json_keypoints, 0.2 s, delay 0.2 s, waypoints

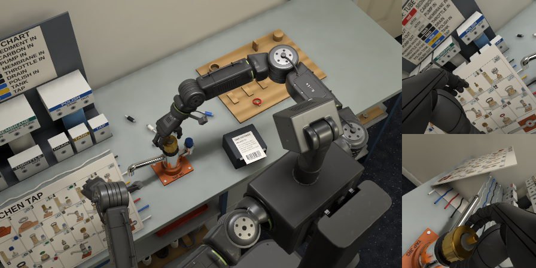R 493 109 173, 0 -3 -100, 15 99 -3, 53, tips 12 6 105, 20 72 105, 5 72 105, -8 34 54, -18 33 48. L 394 410 301, 0 0 -100, -100 0 0, 81, tips 13 10 103, 18 -89 104, 3 -90 105, -11 -90 102, -24 -88 86. Base. Camera -263 628 1597, 42 -36 -83, -65 -76 1
{"right": {"points": [492.8, 112.1, 292.5, 487.6, 72.4, 173.6, 498.9, 144.7, 171.6], "thumb": [12.2, 6.2, 104.5], "index": [20.3, 72.1, 105.2], "middle": [5.4, 71.9, 105.0], "ring": [-8.5, 33.8, 53.8], "little": [-17.8, 32.7, 48.3]}, "left": {"points": [394.4, 410.6, 421.1, 343.9, 410.4, 301.2, 444.5, 410.3, 301.0], "thumb": [12.6, 10.4, 103.3], "index": [17.7, -89.1, 104.2], "middle": [3.3, -89.5, 105.2], "ring": [-10.6, -90.1, 102.1], "little": [-23.6, -87.9, 85.7]}, "base": [0.0, 0.0, 0.000]}

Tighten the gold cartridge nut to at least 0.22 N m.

{"right": {"points": [492.9, 109.3, 292.5, 508.6, 82.8, 172.4, 477.1, 136.8, 172.6], "thumb": [12.2, 10.2, 104.5], "index": [20.3, 66.1, 105.2], "middle": [5.4, 66.9, 105.0], "ring": [-8.4, 33.5, 55.2], "little": [-17.8, 32.7, 50.3]}, "left": {"points": [394.5, 410.4, 421.0, 344.1, 410.3, 301.1, 444.7, 410.2, 300.9]}, "base": [0.1, 0.6, 0.000]}
